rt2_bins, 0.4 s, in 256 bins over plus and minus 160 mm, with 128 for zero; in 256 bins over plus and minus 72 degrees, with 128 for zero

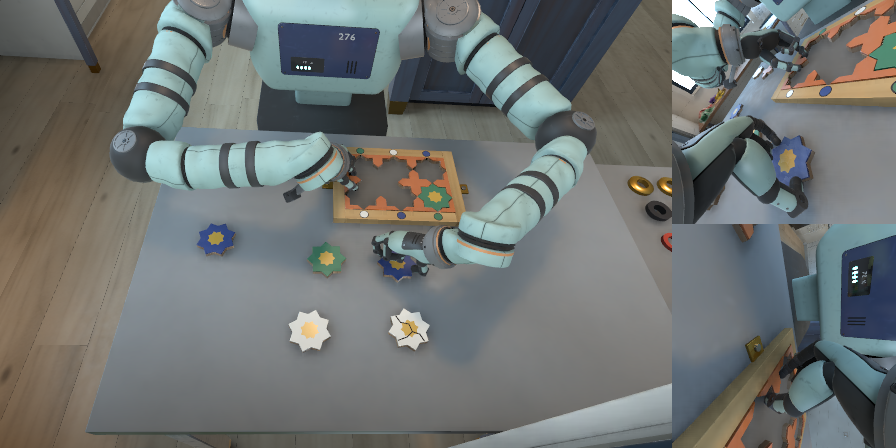R 326 61 882, -2 56 -83, -100 -4 0, 15, tips 13 21 104, 13 58 105, 6 37 62. L 508 134 868, 0 0 -100, 45 90 0, 33, tips 13 -8 92, 13 -70 92, 5 -38 52. Base. Camera 843 -24 1482, -56 7 -83, 1 100 7

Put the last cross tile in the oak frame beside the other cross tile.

0 127 121 148 125 128 124 165 128 121 128 128 136 128 128 128 128 120 131 157 128 128 128 199 128 128 128 128 128 128 128 128 128 128 128 128
